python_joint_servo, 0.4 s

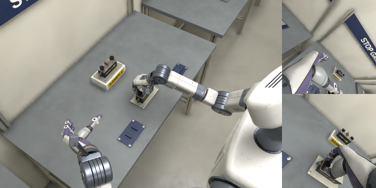R joints 21 19 -15 95 16 -75 13, 603 -229 81, 0 1 -100, 100 6 0, 17, tips 14 31 124, 24 62 125, 6 62 125, -10 43 56, -22 42 51. L joints 35 41 -7 127 54 -78 114, 554 181 443, 40 -88 -25, -79 -47 39, 96, tips 15 12 123, 21 -106 124, 4 -106 125, -13 -107 122, -28 -104 102. Torso joints 835. Camera 168 422 1175, 32 -48 -82, -84 -55 0
right.servo_j([0.372, 0.329, -0.257, 1.660, 0.283, -1.305, 0.230])
right.gripper.move(0.017)
right.move_thumb(0.014, 0.031, 0.124)
right.move_index(0.024, 0.062, 0.125)
right.move_middle(0.006, 0.062, 0.125)
right.move_ring(-0.010, 0.043, 0.056)
right.move_little(-0.022, 0.042, 0.051)
left.servo_j([0.611, 0.718, -0.125, 2.222, 0.946, -1.368, 1.982])
left.gripper.move(0.096)
left.move_thumb(0.015, 0.012, 0.123)
left.move_index(0.021, -0.106, 0.124)
left.move_middle(0.004, -0.106, 0.125)
left.move_ring(-0.013, -0.107, 0.122)
left.move_little(-0.028, -0.104, 0.102)
torso.move(0.835)

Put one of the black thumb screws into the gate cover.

right.servo_j([0.478, 0.188, -0.405, 1.548, -0.243, -1.669, 1.116])
right.gripper.move(0.001)
right.move_thumb(0.017, 0.055, 0.115)
right.move_index(0.022, 0.052, 0.121)
right.move_middle(0.005, 0.049, 0.119)
right.move_ring(-0.010, 0.042, 0.056)
right.move_little(-0.021, 0.041, 0.051)
left.servo_j([0.612, 0.717, -0.127, 2.221, 0.944, -1.368, 1.982])
